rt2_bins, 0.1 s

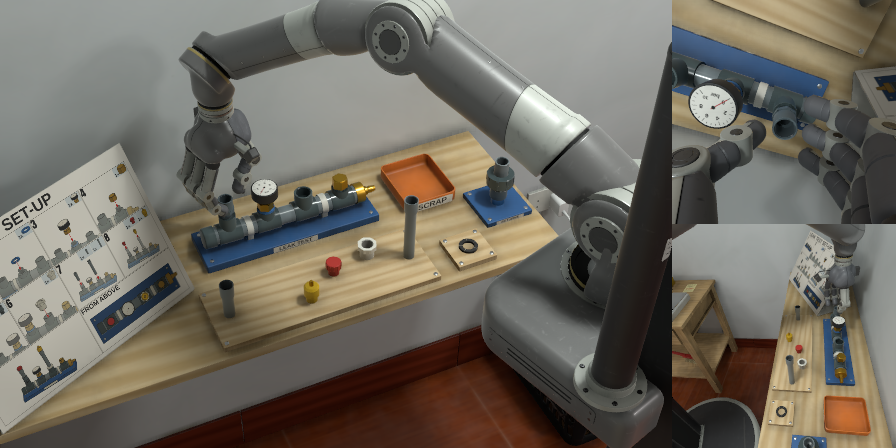R 755 186 132, 0 0 -100, 0 100 0, 35, tips 0 -30 176, 30 27 178, 0 29 178, -30 27 178. Base. Camera -484 941 1395, 56 -46 -68, -64 -77 -1

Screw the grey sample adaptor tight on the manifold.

0 128 128 125 128 128 168 196 128 128 128 128 128 128 128 128 128 128 128 128 128 128 128
